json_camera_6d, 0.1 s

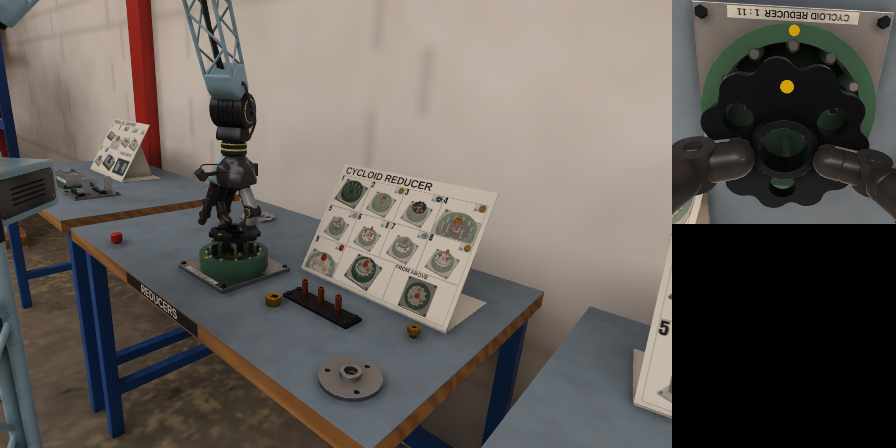R -249 5 1027, -6 96 29, -73 -23 64, 38, tips 0 -32 159, 30 103 173, 0 30 161, -30 95 175. Camera 432, 5 -96 -29
{"arm": {"position": [-0.249, 0.005, 1.027], "rotation": [-0.678, 0.175, -0.714, -0.733, -0.234, 0.639], "gripper": 0.038, "thumb": [0.000, -0.032, 0.159], "index": [0.030, 0.103, 0.173], "middle": [0.000, 0.030, 0.161], "ring": [-0.030, 0.095, 0.175]}}

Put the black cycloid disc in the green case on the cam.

{"arm": {"position": [-0.249, 0.004, 1.027], "rotation": [-0.681, 0.172, -0.712, -0.730, -0.235, 0.642], "gripper": 0.024, "thumb": [0.000, -0.013, 0.149], "index": [0.030, 0.108, 0.170], "middle": [0.000, 0.001, 0.145], "ring": [-0.030, 0.095, 0.175]}}
